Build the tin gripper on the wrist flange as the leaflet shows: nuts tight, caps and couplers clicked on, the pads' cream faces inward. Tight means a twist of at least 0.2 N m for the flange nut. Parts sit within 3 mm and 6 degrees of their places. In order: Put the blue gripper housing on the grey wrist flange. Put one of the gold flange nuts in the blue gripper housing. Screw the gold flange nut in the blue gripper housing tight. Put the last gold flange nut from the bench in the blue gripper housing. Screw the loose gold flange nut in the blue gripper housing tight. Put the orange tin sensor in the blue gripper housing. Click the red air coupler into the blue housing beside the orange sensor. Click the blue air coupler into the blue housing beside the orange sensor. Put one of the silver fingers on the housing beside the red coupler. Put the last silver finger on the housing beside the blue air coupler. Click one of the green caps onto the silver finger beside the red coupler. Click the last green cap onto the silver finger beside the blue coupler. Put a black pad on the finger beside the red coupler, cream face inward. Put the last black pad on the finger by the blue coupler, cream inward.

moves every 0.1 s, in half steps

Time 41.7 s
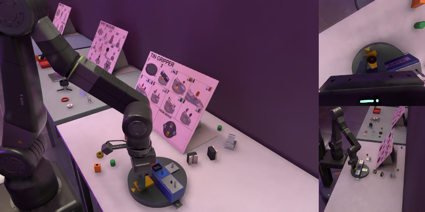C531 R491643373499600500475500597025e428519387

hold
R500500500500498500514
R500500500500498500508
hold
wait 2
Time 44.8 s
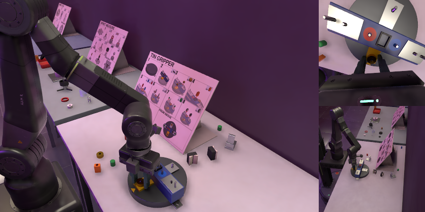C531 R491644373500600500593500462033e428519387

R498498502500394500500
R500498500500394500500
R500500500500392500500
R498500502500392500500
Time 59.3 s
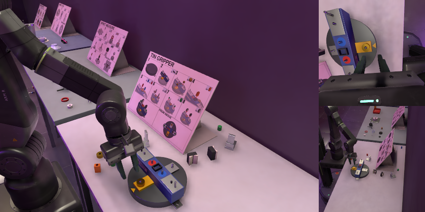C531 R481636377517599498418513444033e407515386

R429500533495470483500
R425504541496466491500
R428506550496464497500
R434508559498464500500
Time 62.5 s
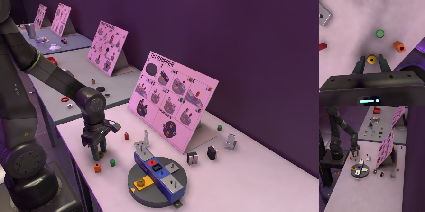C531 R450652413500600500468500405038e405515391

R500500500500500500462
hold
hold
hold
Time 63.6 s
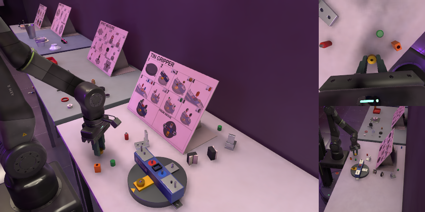C531 R451645413500600500471500404025e400515387

R515420495500480500500
R532416490500474500500
R552422483500472500500
R573442477498470500500
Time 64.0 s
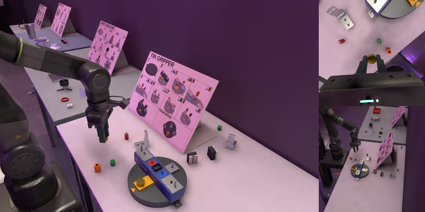C531 R459628410500600501490501401025e390516379

R587464471498468500500
R595482471498466500500
R597494469498466500500
R600500468498466500500
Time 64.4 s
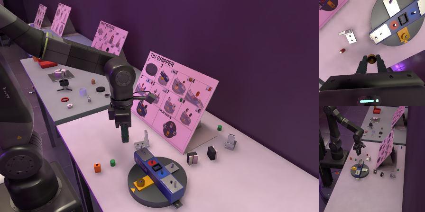C531 R480624403499600500515501401025e402515387

R600502468498466498500
R597504469500466498500
R597506469500466500500
R595512469498468500500
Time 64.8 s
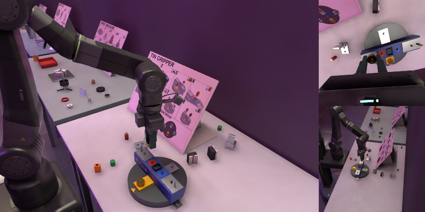C531 R501625396499600501540501408025e420517392

R591522470498470498500
R576538476500474498500
R557552480500480498500
R532552490498486498500
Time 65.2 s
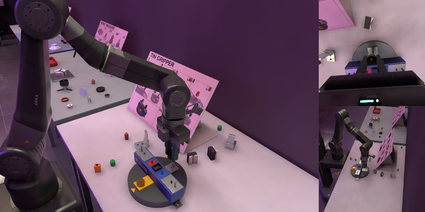C531 R516634391499600500555501417025e438523393

R511540498498492498500
R500520502
R498506500
hold
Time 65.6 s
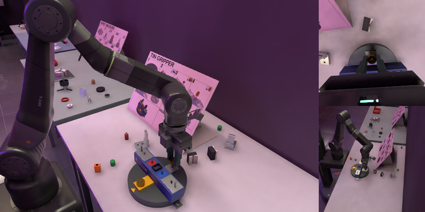C531 R517638391500600500557500418025e442525394

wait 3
R496498501
R494496501
hold
hold
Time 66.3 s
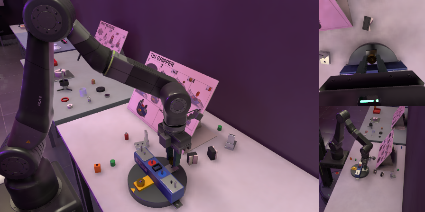C531 R517638391500600500557500418025e442524394

hold
R498508502
R498518502
R498522502502500500500
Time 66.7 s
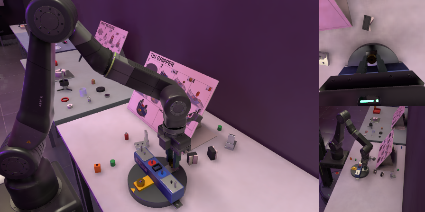C531 R517641391500600500557500418025e443525394

R498520500
hold
R498502500
hold
hold
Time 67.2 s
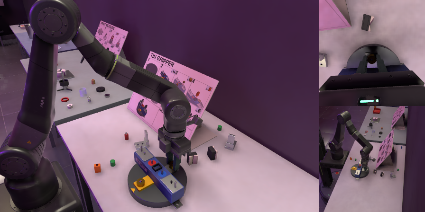C531 R517643391500600501557501418025e445526394

R498500500500540500500
R498500500500582500500
R498500502500598500500
R498500502500598500500
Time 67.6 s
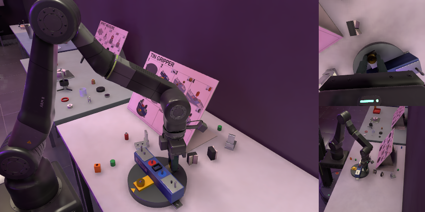C531 R517643391500600500512500401025e445526394

R498500502500598500500
R498500502500598500500
R498500502500600500500
R498500502502600500500
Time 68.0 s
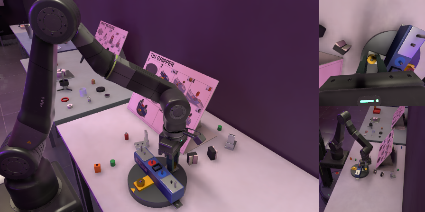C531 R517643391501600500441500419025e444526394

R498500502502598500500
R498500502500598500500
R498500502502598500500
R498500502502598500500
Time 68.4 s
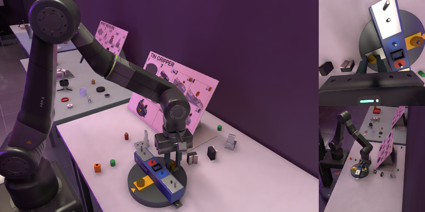C531 R517643391500600500402501480025e444526394

R498500502500600500500
R498500502500600500500
R500500502502598500500
R500500502502598500500
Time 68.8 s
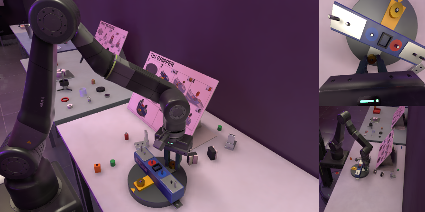C531 R516643391500600500415500552025e444526394

R500500502502598500500
R500500502502592500500
R500500502502558500500
hold
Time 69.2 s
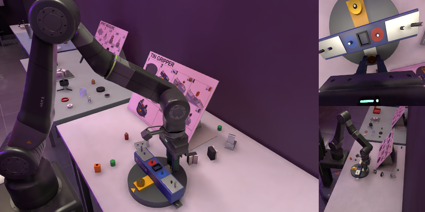C531 R516643391500600500460500592025e444526394

hold
R500500502500500500500
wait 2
R500500502502500500515
R500500502502500500508
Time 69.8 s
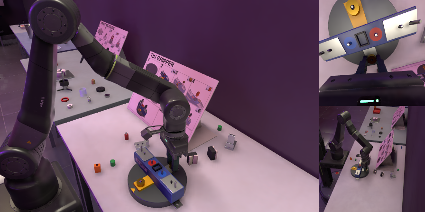C531 R516643391500600500462500593025e445526394

R500500502500498500500
hold
hold
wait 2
R498498500
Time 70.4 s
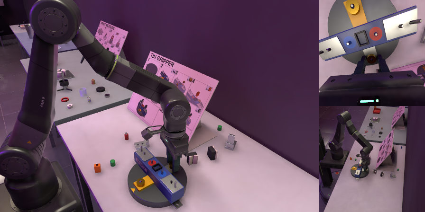C531 R517643391500600500461500592033e445526394

R498498500500494500500
R498498500500458500500
R498498500500418500500
R498498500500400498500
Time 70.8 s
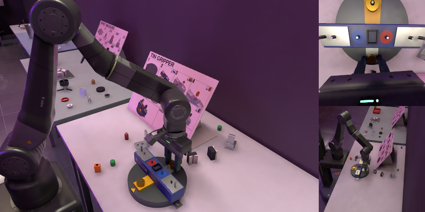C531 R517643391500600500428500569033e445526394

R498498502500396498500
R498498502500396500500
R498500500500398500500
R498500500500398500500
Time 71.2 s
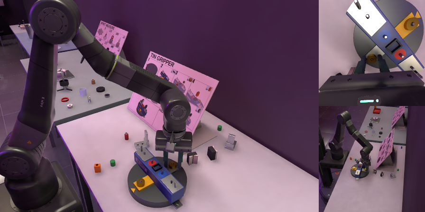C531 R517643391500600501400500498033e445526394

R498498500500396500500
R498498500500396498500
R498498500500398498500
R498498502500398500500
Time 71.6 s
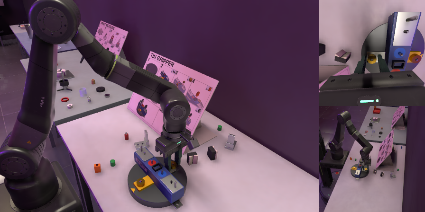C531 R517643391500600501430501428033e445526394

R498500502498396500500
R498500500498396500500
R498498500500398500500
R498498500500398500500
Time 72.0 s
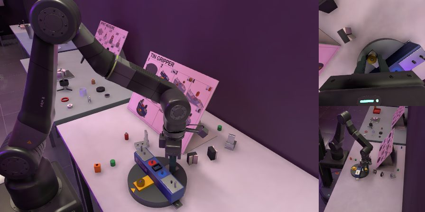C531 R517643391500600500501500400033e445526394

R498498500500396498500
R498498502500396498500
R498498500500398500500
R498500500500398500500
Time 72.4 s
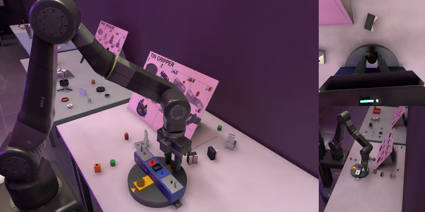C531 R517643391500600501571501430033e445526394

R498500500500396500500
R498498500498396498500
R498498502498398498500
R498498502500398500500
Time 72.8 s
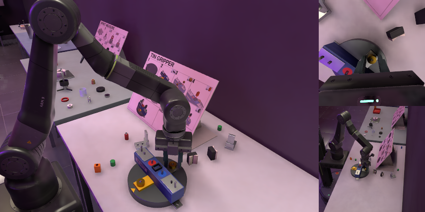C531 R517643391500600500600500500033e445526394

R498498500500396500500
R498498500500396498500
R498498500500398498500
R498500500500398500500
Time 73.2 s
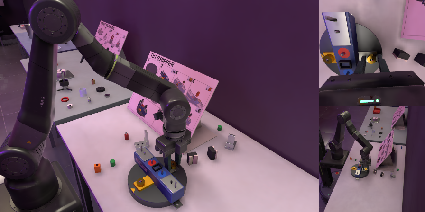C531 R517643391500600501571499570033e445526394

R498500500500398500500
R498498502500396498500
R498498502500404498500
R498498500498440500500
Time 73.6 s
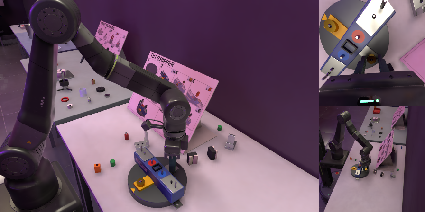C531 R517643391500600501507499600033e445526394

hold
hold
hold
R498498502502500500467
hold
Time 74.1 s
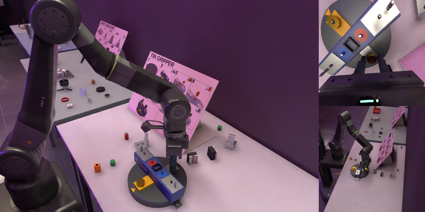C531 R517643391500600501503499600033e445526394

R498500500
hold
hold
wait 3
R498500502500524498500
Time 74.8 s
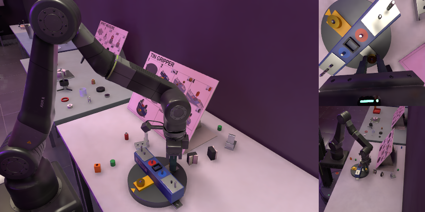C531 R517643391500600501503499600025e445526394

R498500502500564500500
R498500502500592500500
R498500502500602500500
R498500502500604500500
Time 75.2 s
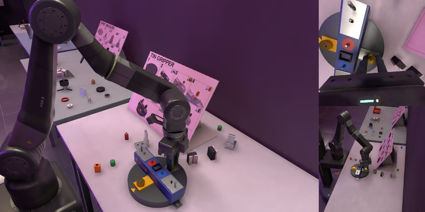C531 R517643391500600500560499580024e445526394

R498500502500604500500
R498500502500604500500
R498500502502602500500
R498500502502602500500
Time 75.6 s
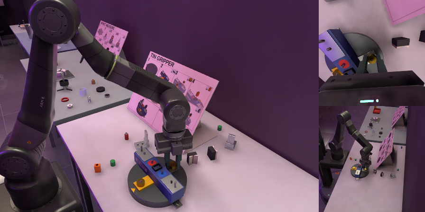C531 R517643391501600500599499515024e444526394

R498500502500604502500
R498500502500604502500
R498500502502602500500
R498500502502602500500
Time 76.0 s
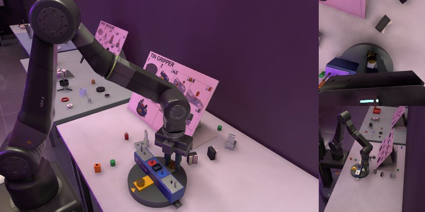C531 R517643391500600500581500441024e445526394

R498500502502604500500
R498500502502604500500
R498500502502604500500
R498500502502602500500
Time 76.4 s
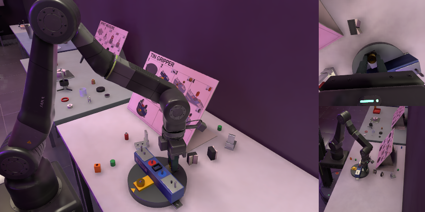C531 R517643391501600500515500401024e444526394

R498500502502602500500
R498500502502604500500
R498500502502604500500
R498500502502602500500
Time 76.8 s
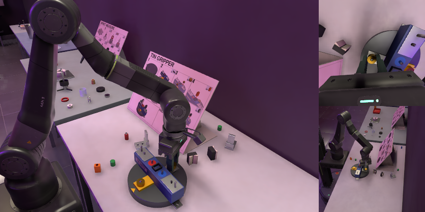C531 R517643391500600500442500419024e445526394

R498500502502602500500
R498500502502604500500
R498500502502604500500
R498500502500604500500
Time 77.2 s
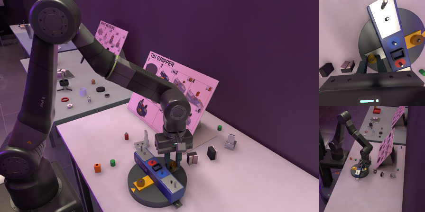C531 R517643391500600500401500483024e445526394

R498500502500602500500
R498500502500602500500
R498500502500604500500
R498500502500604500500
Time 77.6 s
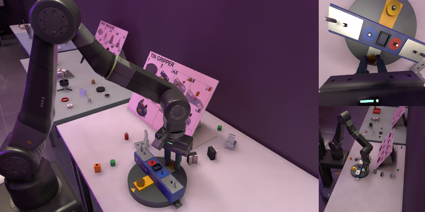C531 R517643391500600500418500558024e445526394

R498500502502602500500
R498500502502580500500
R498500502500538500500
R498500502500510500500
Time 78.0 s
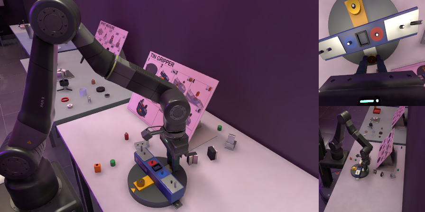C531 R517643391500600500461500592024e445526394

hold
hold
R498500502500498500515
R498500502500498500509
hold
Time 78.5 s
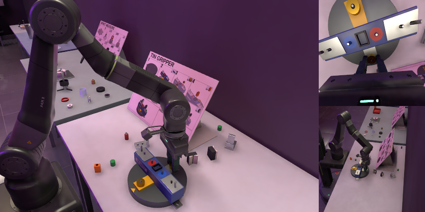C531 R516643391500600500461500592035e445526394

R498498500500500500500
hold
hold
R500498500500476500500
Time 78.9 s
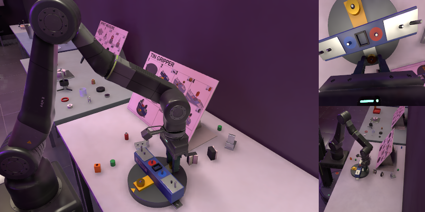C531 R516643391500600500461500592033e445526394

R500500502500430500500
R498500502500400498500
R498498500500392498500
R498498500500390500500
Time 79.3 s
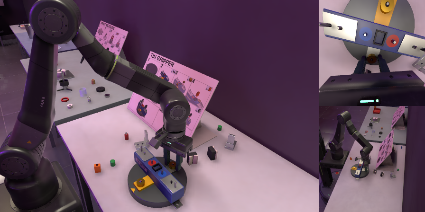C531 R517643391501600501413500550033e445526394

R498498500500388500500
R498498500500390500500
R498498500500390500500
R498500500500390498500
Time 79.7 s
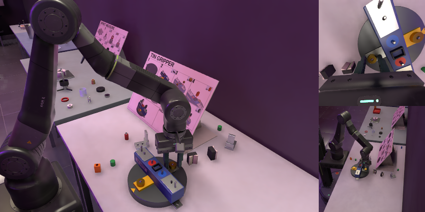C531 R517643391500600501405500469033e445526394

R498500502500390498500
R498498502498390500500
R498498500498390500500
R498498500500390500500
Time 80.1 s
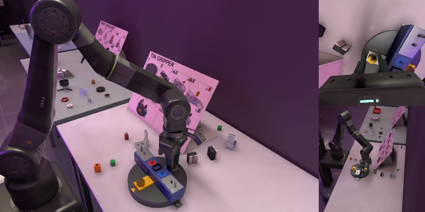C531 R517643391500600500459500409033e445526394

R498498500500390500500
R498498500500388500500
R498500500500388498500
R498500502500390498500
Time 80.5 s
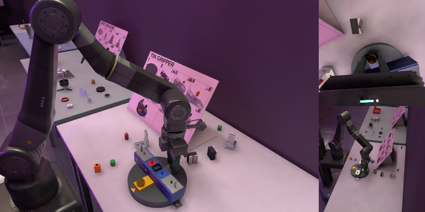C531 R517643391500600501541501409033e445526394

R498498502500390500500
R498498500498390500500
R498498500498390498500
R498498500500390498500
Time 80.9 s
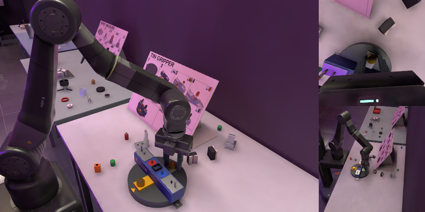C531 R517643391500600500595500469033e445526394

R498498500500390500500
R498500500500390500500
R498500502500390500500
R498498500500390498500
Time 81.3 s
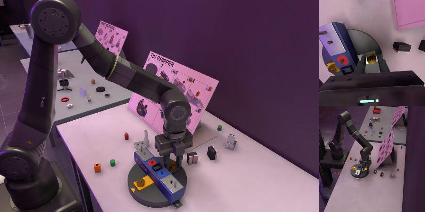C531 R517643391500600501587500549033e445526394

R498498500500390498500
R498498500498390498500
R498498502498390500500
R498498502500414500500
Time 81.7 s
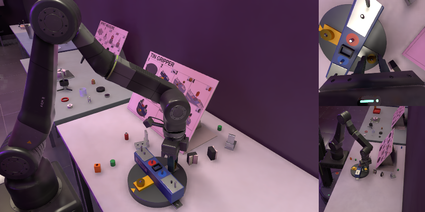C531 R517643391500600500522500598033e445526394

R498500500500458500500
hold
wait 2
R498498502500500500467
hold
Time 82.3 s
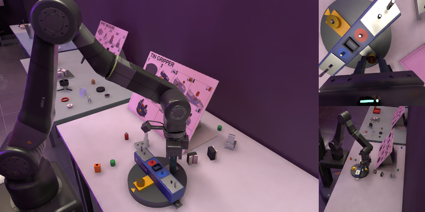C531 R517643391500600500504500600033e445526394

hold
R498498500
hold
hold
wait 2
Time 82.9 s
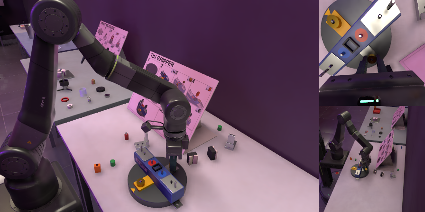C531 R517643391500600500504500600024e445526394

R498498502502524498500
R498498502502566498500
R498498502500594500500
R498498502500602500500
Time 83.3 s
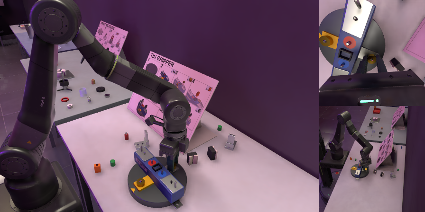C531 R517643391500600500552500585024e445526394

R498498502502602500500
R498498502502602500500
R498498502500602500500
R498498502500604500500
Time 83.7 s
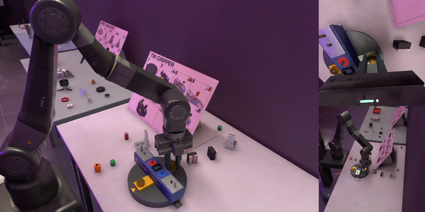C531 R517643391500600500597500524024e445526394

R498498502502604500500
R498498502502604500500
R498498502500602500500
R498498502500602500500
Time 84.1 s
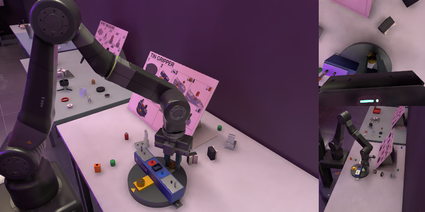C531 R516643391500600500586500449024e445526394

R498498502502604500500
R500498502502604500500
R500498502502604500500
R500498502502602500500
